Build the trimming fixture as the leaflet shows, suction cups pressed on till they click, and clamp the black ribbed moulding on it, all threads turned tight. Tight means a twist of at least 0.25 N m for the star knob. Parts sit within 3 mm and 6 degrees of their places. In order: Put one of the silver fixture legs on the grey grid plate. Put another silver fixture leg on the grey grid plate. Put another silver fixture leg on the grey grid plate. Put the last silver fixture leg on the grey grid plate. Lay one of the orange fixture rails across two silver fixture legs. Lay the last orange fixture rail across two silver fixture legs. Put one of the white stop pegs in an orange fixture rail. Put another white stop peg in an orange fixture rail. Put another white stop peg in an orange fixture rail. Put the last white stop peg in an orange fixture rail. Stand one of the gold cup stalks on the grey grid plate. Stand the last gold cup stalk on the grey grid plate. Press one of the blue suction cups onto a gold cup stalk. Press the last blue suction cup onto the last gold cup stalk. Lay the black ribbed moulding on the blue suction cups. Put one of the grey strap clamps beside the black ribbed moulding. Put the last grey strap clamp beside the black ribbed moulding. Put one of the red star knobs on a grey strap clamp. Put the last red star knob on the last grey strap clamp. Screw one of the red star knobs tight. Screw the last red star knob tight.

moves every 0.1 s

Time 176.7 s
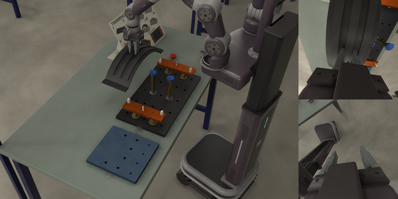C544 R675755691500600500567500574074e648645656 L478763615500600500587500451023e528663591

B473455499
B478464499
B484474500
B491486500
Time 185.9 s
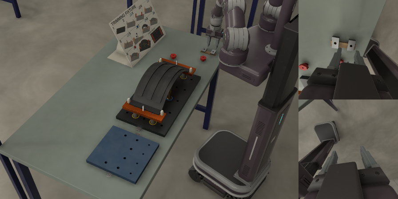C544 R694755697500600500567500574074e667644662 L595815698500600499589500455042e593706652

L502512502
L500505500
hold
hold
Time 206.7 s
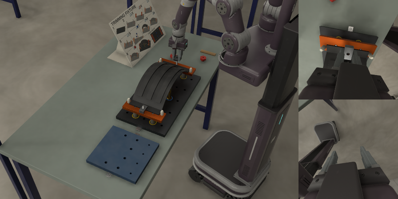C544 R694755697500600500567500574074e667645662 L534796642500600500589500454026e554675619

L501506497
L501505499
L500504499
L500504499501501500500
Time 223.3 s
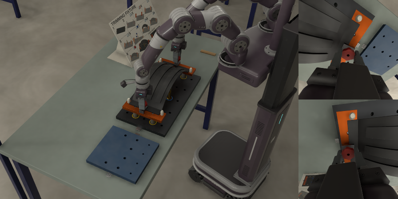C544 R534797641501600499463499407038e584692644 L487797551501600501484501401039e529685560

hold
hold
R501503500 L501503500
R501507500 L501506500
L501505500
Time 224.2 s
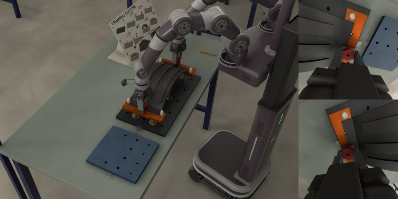C544 R534799641501600499445500416038e584693644 L487799551501600501464501407039e528686560

R501501499500556499500 L501500500501556501500
R501501499500557499500 L501500500501556501500
R501501499500557500500 L501500500501556500500
R501501499500557500500 L501500500501556500500
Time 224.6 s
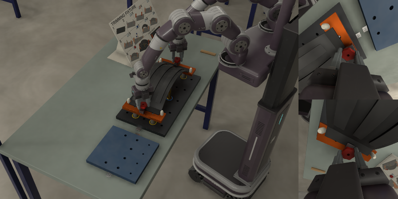C544 R534799641501600499400501491038e584694644 L487799551501600501405501470039e528686560

R501501499500557500500 L501500500501556500500
R500501500500556500500 L501500500500556500500
R500501500499556499500 L500500500500556500500
R500501500499557499500 L500500500500556500500
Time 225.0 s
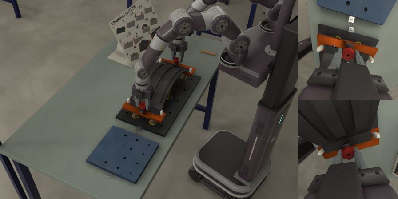C544 R534799641500600500418500557038e584693644 L487799551501600501408500539039e528686560

R500501500500557499500 L500500500500556500500
R499501500500557499500 L500500500500556500500
R499501500499557500500 L500500500500556500500
R499501500499557500500 L499500500500556500500
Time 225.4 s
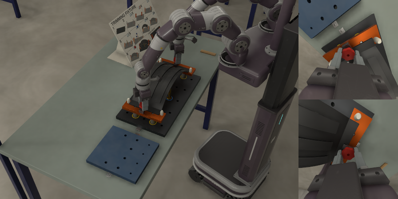C544 R534799641501600500485500599037e584694644 L487799550500600501465499594039e528686560

R500501500500556500500 L499500500500556500500
R500501500500556500500 L499500501500556500500
R500501501500557500500 L500500501500556500500
R500501501499557500500 L500500501500556500500
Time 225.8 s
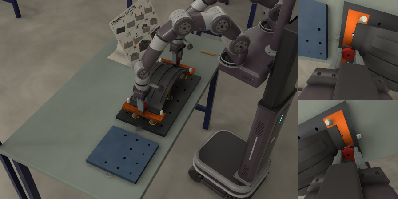C544 R534799640500600500568500573037e584694644 L487799550501600501552499586039e528686560

R500501501499557500500 L500500501501556500500
R500501501500556499500 L500500502501556500500
R500501501500556499500 L500500502501556500500
R501501501500557500500 L500500502501556500500
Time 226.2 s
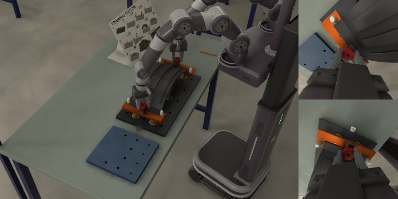C544 R534799640501600499600499502037e584694644 L487799550500600501598499522039e528686560

R501501501500557500500 L500500502501556500500
R501501501500557499500 L501500502501556500500
R501501501500553499500 L501500502501553500500
R501501501500534499500 L501500502501534500500
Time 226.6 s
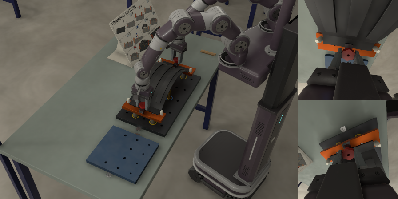C544 R534799641500600500571500430037e584694644 L487799550500600501584500446039e528686560

L501500502500513500500
R501501501500503499500
hold
hold
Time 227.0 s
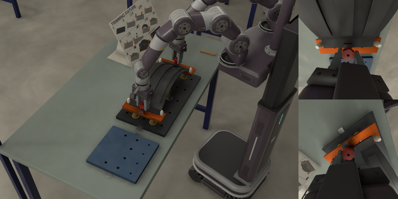C544 R534799641500600500562500422037e584694644 L487799550500600501577500436039e528686560

R501501501499500499514 L501500501501500499511
hold
hold
R502498500
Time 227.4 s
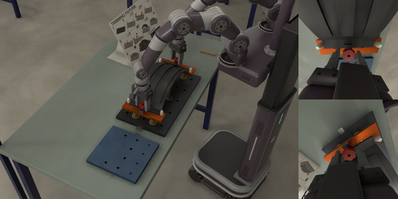C544 R533800641501600499562498422051e583694644 L486800551501600501577500436050e528687560

R503498499500496500500 L503498500500496501500
R502499499500478501500 L502499500499477501500
R501499500500457501500 L502499500499457500500
R501499501500446501500 L501499500500446499500
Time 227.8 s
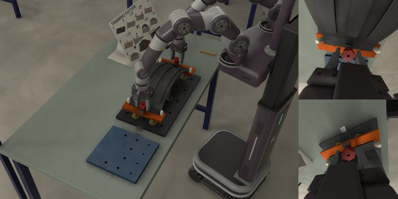C544 R534799641501600499583499444051e584694644 L487800551501600501593500463050e528686560

R501499501500444500500 L501499500500444500500
R502499500500444500500 L501499500499444500500
R502499500500444501500 L502499500499444500500
R502499500500444501500 L502498501500444500500
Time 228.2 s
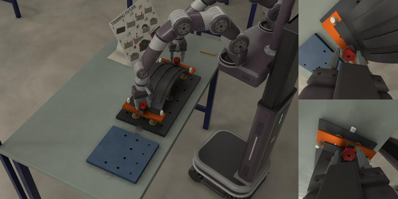C544 R534799641501600499598500521051e584694644 L487800550501600501591499541050e528686560

R501499500500444500500 L502499501500444500500
R501499500500444500500 L501499500500444499500
R501499500499444500500 L501499500499444499500
R502499500499445501500 L501499500499444500500
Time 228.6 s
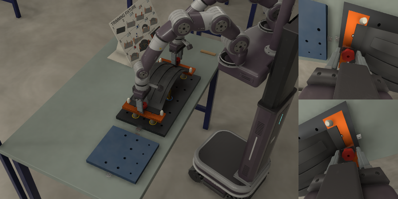C544 R534799641501600499560500580051e584694644 L487800551501600501542499591050e528687560

R502499500500445501500 L502499500499445500500
R502499500500444501500 L502498500500445500500
R501499500500444500500 L501498500500444500500
R501500500500444500500 L501499500500444500500
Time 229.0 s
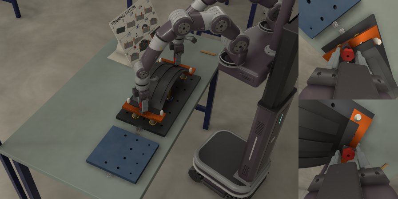C544 R534799641501600499475501597051e584694644 L487799551501600501455500589050e528686560

R501500500500444501500 L501499500499444500500
R502499500500444501500 L502499500499444500500
R502498500500444501500 L502499500500444500500
R502499500500444501500 L502499500500444500500
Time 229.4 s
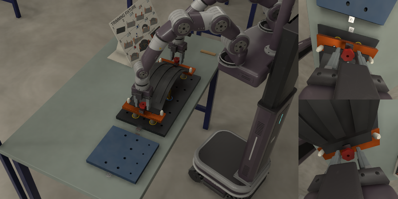C544 R534799641501600499418501557051e584694644 L487800551501600501408501539050e528687560

R501499500500444501500 L501499500499444500500
R501499501500444500500 L501499501499444500500
R501499501500444500500 L501499501500444500500
R502499500500445501500 L501498500500444500500
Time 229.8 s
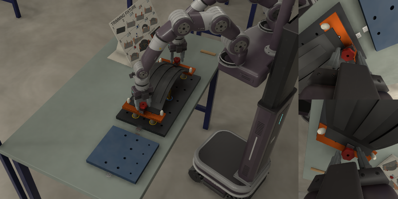C544 R534799641501600499404501471051e584694644 L487800551501600501413502451050e528687560

R502499500500445501500 L501498500499445500500
R502499500500444501500 L502499500499445500500
R501499500500447501476 L502499500499448500477
R501499500500466500500 L501499500500466500500
